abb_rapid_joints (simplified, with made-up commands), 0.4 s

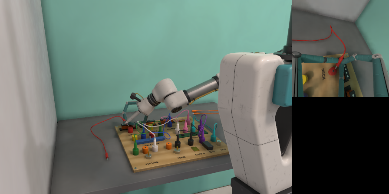R joints 84 30 -110 100 33 -31 150, 705 89 41, 53 52 -67, 70 -71 0, 5, tips 0 -12 165, 5 6 165, -4 6 164. Torso joints 334. Base. Camera -262 416 516, 86 -40 -31, -43 -90 -1
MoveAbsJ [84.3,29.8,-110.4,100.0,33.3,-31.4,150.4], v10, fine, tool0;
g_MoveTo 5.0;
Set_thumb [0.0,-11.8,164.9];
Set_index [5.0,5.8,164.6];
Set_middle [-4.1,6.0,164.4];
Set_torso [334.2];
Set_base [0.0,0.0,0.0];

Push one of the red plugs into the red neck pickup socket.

MoveAbsJ [83.4,29.9,-110.0,99.9,31.9,-31.6,150.7], v10, fine, tool0;
g_MoveTo 0.0;
Set_thumb [0.0,1.7,158.3];
Set_index [-7.0,-4.1,155.2];
Set_middle [6.0,-6.0,155.4];
Set_base [0.0,-0.2,0.0];
